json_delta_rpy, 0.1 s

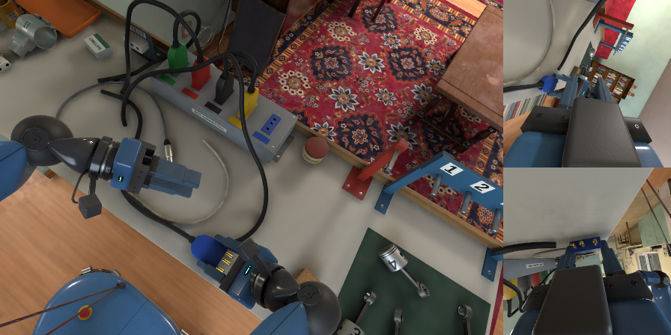R 454 -138 905, -5 77 -63, -100 -7 0, 49. L 508 -36 1010, 44 -83 -33, 27 -23 93, 34. Camera 392 -179 1485, 40 15 -90, 58 -80 13

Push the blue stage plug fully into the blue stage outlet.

{"right": {"position": {"x": 3.0, "y": 0.9, "z": 14.3}, "rotation": {"roll": 0.4, "pitch": 0.7, "yaw": -1.0}, "grip": 0.38}}
